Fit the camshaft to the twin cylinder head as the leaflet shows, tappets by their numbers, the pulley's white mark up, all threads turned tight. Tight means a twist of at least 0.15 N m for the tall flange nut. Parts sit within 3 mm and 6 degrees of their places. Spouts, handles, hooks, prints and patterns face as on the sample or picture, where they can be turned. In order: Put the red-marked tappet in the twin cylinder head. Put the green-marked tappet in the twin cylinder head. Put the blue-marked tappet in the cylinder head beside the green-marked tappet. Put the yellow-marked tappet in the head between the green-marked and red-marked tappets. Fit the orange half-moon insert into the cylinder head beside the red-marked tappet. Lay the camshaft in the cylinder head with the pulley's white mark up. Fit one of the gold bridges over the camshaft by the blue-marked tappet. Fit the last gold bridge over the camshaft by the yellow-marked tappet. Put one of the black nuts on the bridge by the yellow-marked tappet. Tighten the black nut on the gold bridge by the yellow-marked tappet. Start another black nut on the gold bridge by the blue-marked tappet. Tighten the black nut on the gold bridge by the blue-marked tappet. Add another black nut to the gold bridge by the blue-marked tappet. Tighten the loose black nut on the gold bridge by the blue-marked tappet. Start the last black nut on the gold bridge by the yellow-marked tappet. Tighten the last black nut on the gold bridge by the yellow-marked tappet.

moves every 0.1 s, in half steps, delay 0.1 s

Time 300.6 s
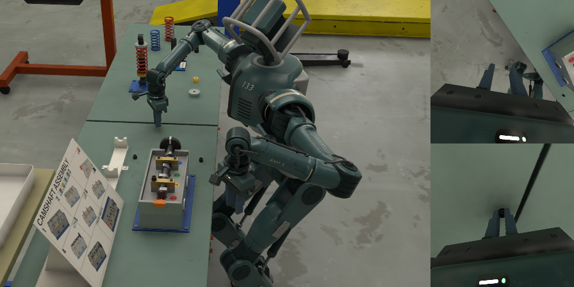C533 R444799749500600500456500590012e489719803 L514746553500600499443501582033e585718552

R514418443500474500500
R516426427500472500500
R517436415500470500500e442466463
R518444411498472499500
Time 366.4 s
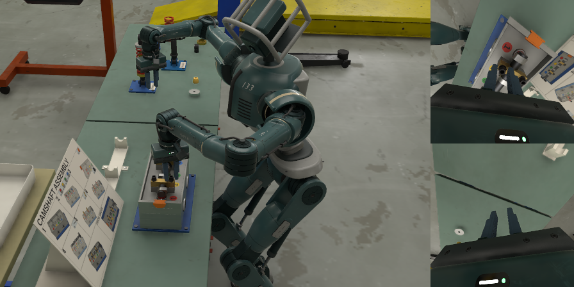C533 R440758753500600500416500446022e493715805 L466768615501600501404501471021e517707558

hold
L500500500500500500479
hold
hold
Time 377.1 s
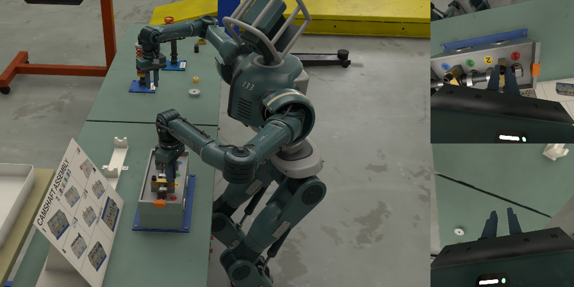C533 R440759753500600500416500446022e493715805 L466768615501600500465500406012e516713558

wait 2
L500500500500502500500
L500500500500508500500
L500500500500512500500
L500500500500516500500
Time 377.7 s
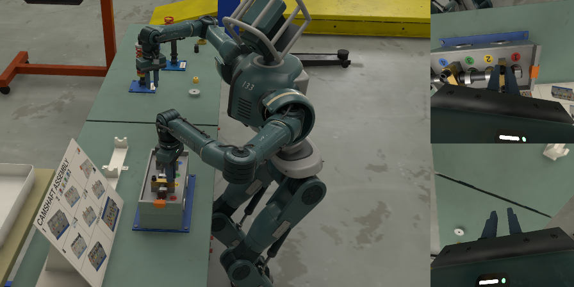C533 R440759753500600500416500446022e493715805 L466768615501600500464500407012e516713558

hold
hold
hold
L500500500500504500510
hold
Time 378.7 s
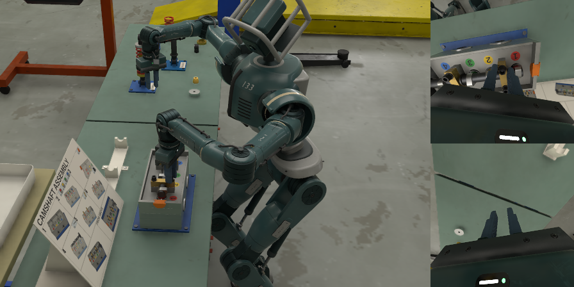C533 R440759753500600500416500446022e493715805 L466768615501600500458500409022e516713558

L500474500500500500528
L504452498
L509432494
L521422486
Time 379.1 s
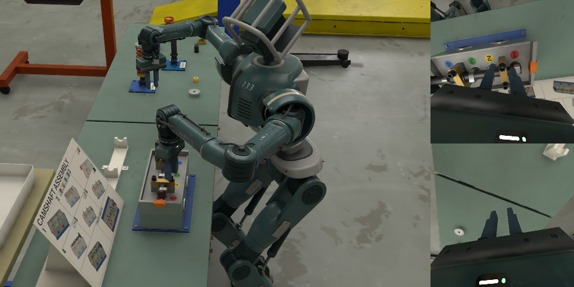C533 R440759753500600500416500446022e493715805 L467763614501600500458500409035e517711558

L531422479
L537430475
L535446477
L526466482e530482490
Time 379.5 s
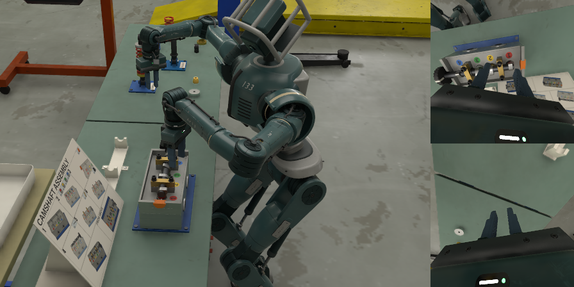C533 R440759753500600500416500446022e493715805 L473746610500600500458500409050e523706556

L517482488e519490495
L508492496e511496496
L503498500e501502498
L500500500
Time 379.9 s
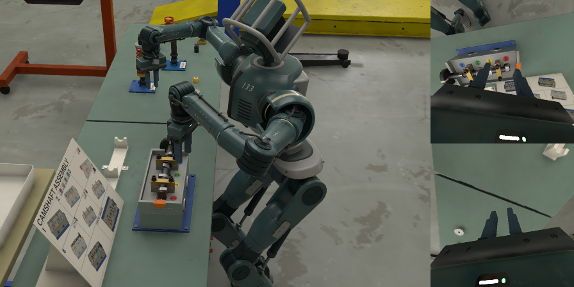C533 R440758753500600500416500446022e493715805 L477741608501600499458500409050e527703554

hold
hold
hold
hold
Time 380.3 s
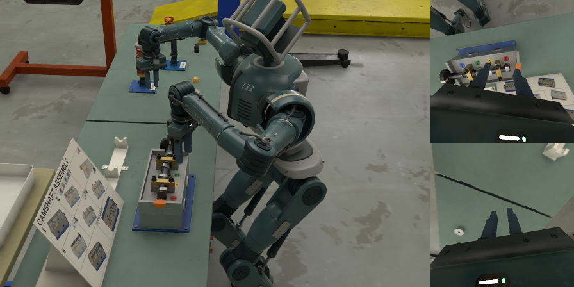C533 R440758753500600500416500446022e493715805 L477741608501600499458500409050e527704554

hold
hold
hold
hold
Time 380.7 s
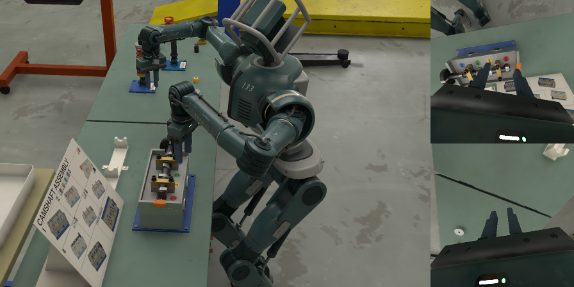C533 R440759753500600500416500446022e493715805 L477741608501600499458500409050e527704554

hold
hold
hold
hold
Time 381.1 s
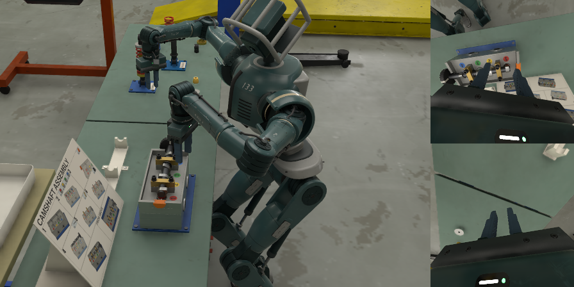C533 R440759753500600500416500446022e493715805 L477741608501600499458500409050e527704554

done
